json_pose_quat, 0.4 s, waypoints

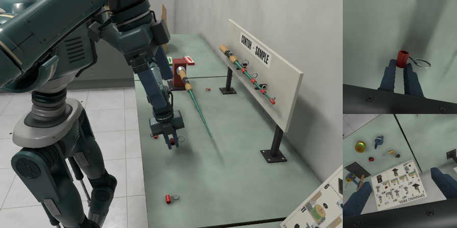R 416 -332 1268, 39 0 -92, 0 100 0, 110. L 408 4 876, 25 6 -97, 93 25 25, 15. Base. Camera 480 -820 1505, -8 85 -52, 99 11 2
{"right": {"position": [0.416, -0.332, 1.268], "rotation": [0.197, 0.001, 0.980, -0.001], "gripper": 0.110}, "left": {"position": [0.408, 0.004, 0.876], "rotation": [0.079, 0.604, 0.786, 0.101], "gripper": 0.015}, "base": [0.000, 0.000, 0.000]}

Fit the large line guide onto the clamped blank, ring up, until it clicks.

{"left": {"position": [0.454, -0.016, 0.913], "rotation": [0.202, 0.578, 0.744, 0.268], "gripper": 0.008}}
